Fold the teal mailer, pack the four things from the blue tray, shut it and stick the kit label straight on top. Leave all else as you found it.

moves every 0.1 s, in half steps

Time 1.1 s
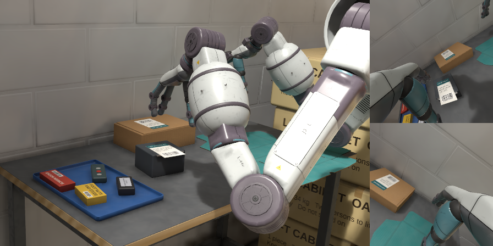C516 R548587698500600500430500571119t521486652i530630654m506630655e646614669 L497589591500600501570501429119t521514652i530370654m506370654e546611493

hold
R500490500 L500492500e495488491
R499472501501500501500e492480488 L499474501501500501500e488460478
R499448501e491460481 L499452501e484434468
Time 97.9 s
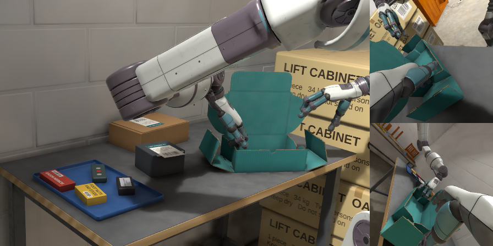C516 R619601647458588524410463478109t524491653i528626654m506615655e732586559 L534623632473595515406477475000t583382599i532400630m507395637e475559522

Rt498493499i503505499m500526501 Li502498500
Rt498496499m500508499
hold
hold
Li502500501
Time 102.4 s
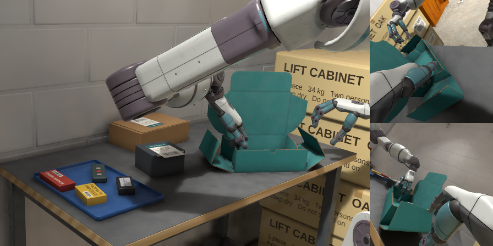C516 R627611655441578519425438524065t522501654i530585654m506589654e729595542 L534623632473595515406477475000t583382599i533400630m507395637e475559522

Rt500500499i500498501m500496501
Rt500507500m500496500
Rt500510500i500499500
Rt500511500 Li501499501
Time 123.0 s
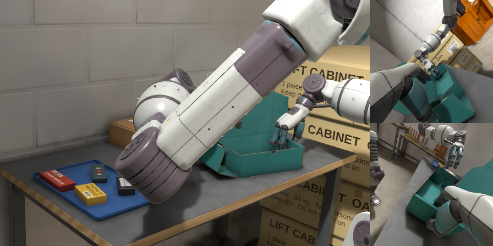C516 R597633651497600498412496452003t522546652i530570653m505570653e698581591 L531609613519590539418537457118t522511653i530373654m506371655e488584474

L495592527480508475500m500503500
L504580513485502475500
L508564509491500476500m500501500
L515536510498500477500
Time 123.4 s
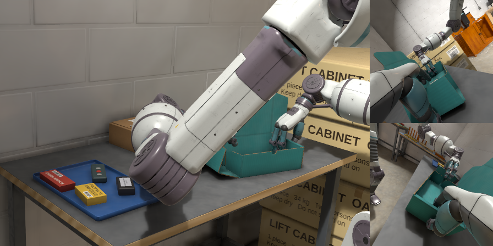C516 R596633651497600498413496452003t522546652i530570653m505570653e698581591 L532626617537589528424546455115t522510653i530374654m506374655e495590482

L521508516502500476500
L518478513509500475500
L515460508514500474500
L514454503518500472500
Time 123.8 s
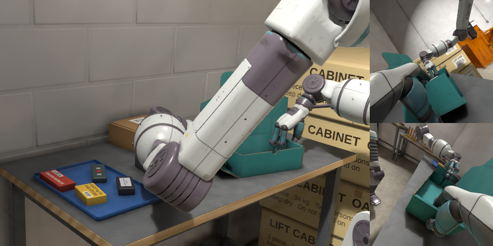C516 R597633651497600498412496452003t521546652i530570653m505570653e698581591 L536622620552579533433562458116t521511652i530374654m506374655e502595484

L514458503519500471500
R499500499 L515466505518500472500t500498501
L517472509515500475500
L521480511512500481500
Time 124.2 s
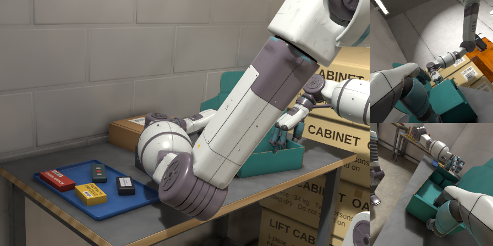C516 R596633651497600498412496452003t521546652i530570653m505570653e698581591 L539614621566563541446578467117t521512652i530374654m506374655e510600485

L525484512508500488500t500496501
L529490514503500494500
L525494512
L501502501500492500500t500496501
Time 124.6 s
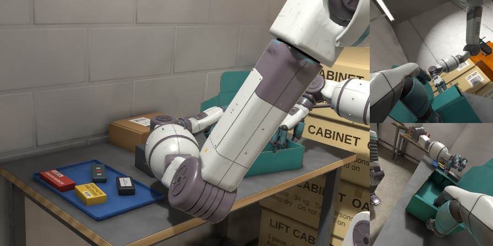C516 R597633651497600498412496452003t521546652i530569653m505570653e698581591 L545612623569558543451582470116t521511653i530374654m506374655e514602487

L475506491497484503500
L453508481496476507500
L443502480493472510500
L445488485488470514500
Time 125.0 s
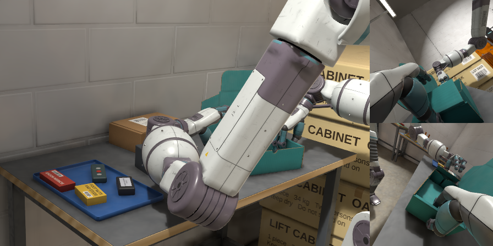C516 R596633651497600498413496452003t521546652i530570653m505570653e698581591 L536613621559562551453578459113t522508653i530374654m506374655e513602477

L455474493487472515500t500499500i500503500m500501500
L465476495488478514500t500501500i500507500m500505500
L471492489491484508500i500509500m500508500
L475500488491488505500i500510500m500510500
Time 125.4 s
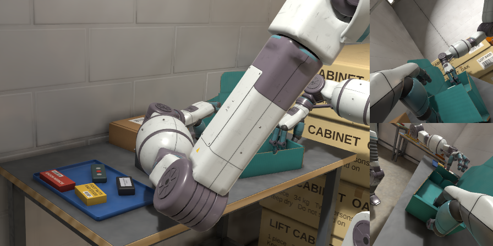C516 R596633651497600498413496452003t521546652i530570653m505570653e698581591 L528609620545572553454570445108t521509653i530381654m506378655e507597469

L474504486494490505500i500510500m500511500
L473500489494490505500t500501500i500511500m500511500
L474502486493490507500i500511500m500511500e477480475
L474502486493488507500i500511500m500511500e473476474
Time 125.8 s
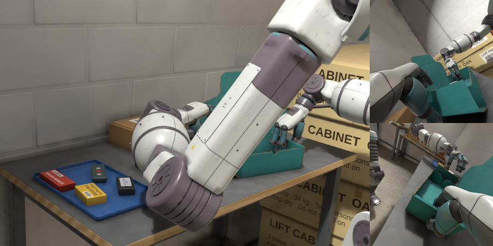C516 R596633651497600498413496452003t521546652i530570653m505570653e698581591 L523610617539575553455566439097t521510653i530393654m506390655e503594464

L476502486494486505500i500511500m500511500e481480474
L485502492497478503500i500511500m500511500e503494465
L494500497500468500500i500511500m500511500e523506460
L499502499504462499500i500511500m500512500
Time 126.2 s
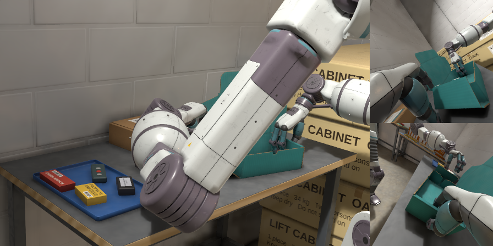C516 R596633651497600498413496452003t521546652i530570653m505570653e698581590 L518611615529578555464562430082t521510653i530408654m506406655e502592457

L500500497504462499500i500505500m500511500
L501498499504476499500i500505500m500505500
L500498500503490500500t500498501i500501500m500500499
L499500501t500489502i500506499m500501499
